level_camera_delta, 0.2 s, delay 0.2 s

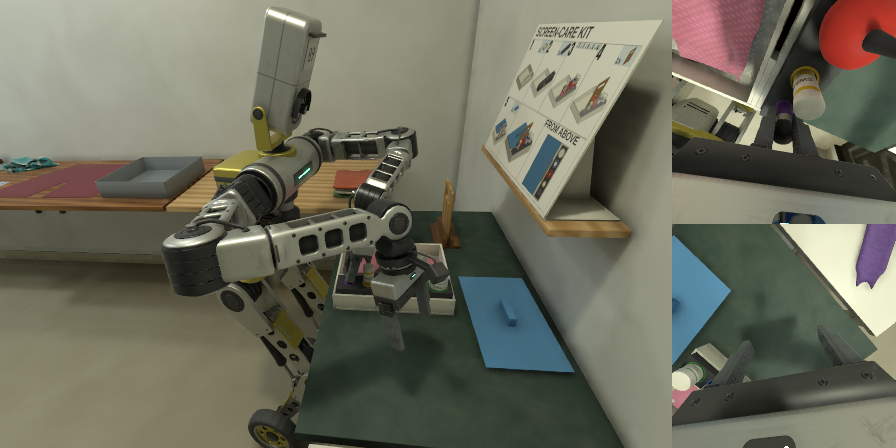R 110 467 449, 20 97 -16, -64 0 -77, 90. L 4 528 686, -26 97 -3, 13 0 -99, 22. Base. Camera 619, -3 49 87, 100 6 0

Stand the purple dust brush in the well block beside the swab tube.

R500500500 L500501500500500500518 B500500500
